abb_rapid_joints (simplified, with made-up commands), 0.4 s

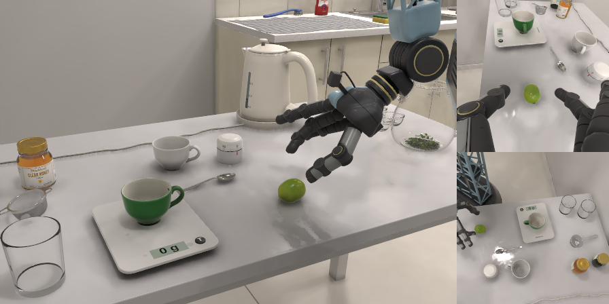R joints -58 52 -13 138 -66 -60 79, 236 446 845, -35 64 -69, 85 53 6, 89, tips 0 -57 176, 30 125 157, 0 55 178, -30 125 157. Torso joints 576. Camera -569 316 1202, 86 31 -40, 34 -94 1
MoveAbsJ [-58.0,52.2,-13.4,138.4,-66.1,-60.1,79.2], v10, fine, tool0;
g_MoveTo 88.9;
Set_thumb [0.0,-57.5,176.0];
Set_index [30.3,124.7,156.8];
Set_middle [0.0,54.7,177.8];
Set_ring [-30.3,124.8,156.7];
Set_torso [575.5];

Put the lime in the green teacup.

MoveAbsJ [-58.5,55.4,-12.7,136.5,-64.0,-60.7,78.0], v50, fine, tool0;
g_MoveTo 77.0;
Set_thumb [0.0,-50.5,176.1];
Set_index [30.3,124.6,156.9];
Set_middle [0.0,47.7,177.8];
Set_ring [-30.3,125.0,156.5];
